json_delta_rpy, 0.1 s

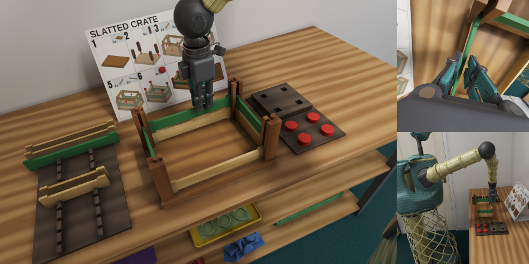R 672 -150 923, 0 0 -100, -97 26 -1, 16. Base. Camera 213 162 1361, 60 -37 -71, -60 -79 -9

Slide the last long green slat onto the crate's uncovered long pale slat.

{"arm": {"position": {"x": 0.4, "y": 0.1, "z": 20.5}}}
